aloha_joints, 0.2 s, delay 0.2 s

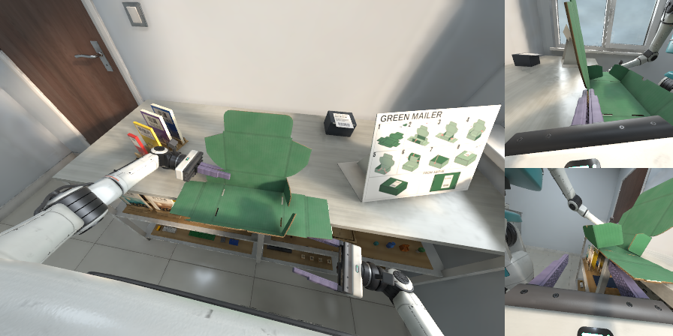R joints -11 26 -10 81 120 -78 61, 319 -102 757, 14 99 0, 99 -14 8, 100. L joints 42 36 -48 43 138 -88 81, 510 180 831, -1 -99 -17, -98 -3 20, 2. Torso joints 349. Base. Head 11 49. Camera 147 15 1315, 64 13 -75, 19 -98 0
[0.740, 0.625, -0.835, 0.745, 2.403, -1.543, 1.422, 0.02, -0.195, 0.447, -0.170, 1.409, 2.102, -1.361, 1.068, 0.78, 0.349, 0.000, 0.000, 0.000, 0.193, 0.855]

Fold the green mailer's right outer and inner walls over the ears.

[0.750, 0.613, -0.841, 0.718, 2.398, -1.553, 1.432, 0.00, -0.245, 0.559, -0.175, 1.680, 1.979, -1.178, 1.310, 0.78, 0.349, 0.000, 0.000, 0.000, 0.193, 0.854]
